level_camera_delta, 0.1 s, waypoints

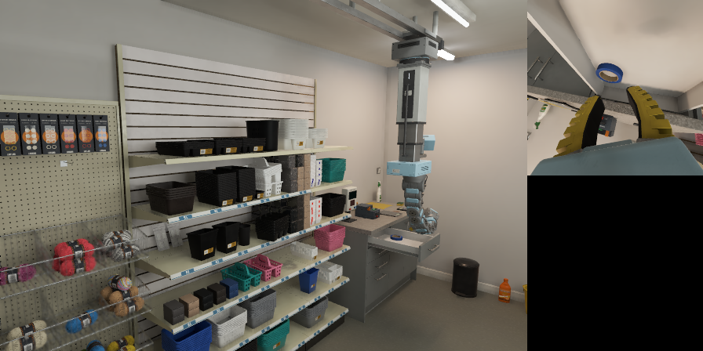R 1357 885 3016, -28 72 64, -59 40 -70, 41. Base. Camera 1051, 0 13 99, 100 1 0

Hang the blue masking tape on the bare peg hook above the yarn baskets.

R450520580490524523499 B500500500
